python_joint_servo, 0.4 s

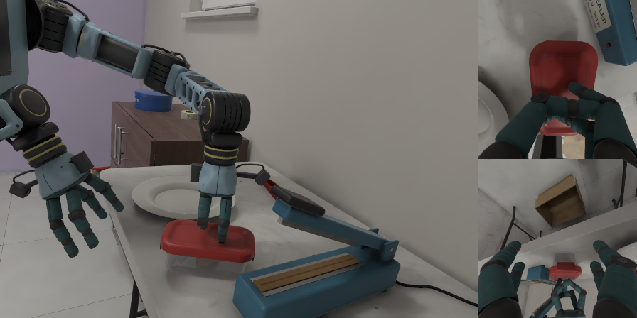R joints 52 21 -91 125 -161 94 172, 351 32 77, 53 15 -83, -28 96 0, 105, tips 19 -61 131, 19 61 131, -19 61 132, -19 -61 131. L joints 73 25 -83 75 -105 84 -25, 537 118 77, 3 -2 -100, 27 -96 2, 0, tips 18 23 131, 19 33 83, -19 -6 120, -19 2 118. Torso joints 648. Camera 682 -400 387, -21 93 -30, 96 26 14
right.servo_j([0.909, 0.372, -1.588, 2.187, -2.807, 1.637, 3.007])
right.gripper.move(0.105)
right.move_thumb(0.019, -0.061, 0.131)
right.move_index(0.019, 0.061, 0.131)
right.move_middle(-0.019, 0.061, 0.132)
right.move_ring(-0.019, -0.061, 0.131)
left.servo_j([1.278, 0.440, -1.457, 1.305, -1.831, 1.467, -0.439])
left.gripper.move(0.000)
left.move_thumb(0.018, 0.023, 0.131)
left.move_index(0.019, 0.033, 0.083)
left.move_middle(-0.019, -0.006, 0.120)
left.move_ring(-0.019, 0.002, 0.118)
torso.move(0.648)

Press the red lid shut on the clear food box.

right.servo_j([0.911, 0.369, -1.583, 2.183, -2.800, 1.636, 3.003])
right.gripper.move(0.106)
right.move_thumb(0.019, -0.062, 0.131)
left.servo_j([1.284, 0.424, -1.463, 1.277, -1.822, 1.493, -0.449])
left.move_thumb(0.019, -0.002, 0.127)
left.move_index(0.019, 0.025, 0.022)
left.move_middle(-0.019, 0.020, 0.013)
left.move_ring(-0.019, -0.019, 0.010)
torso.move(0.647)
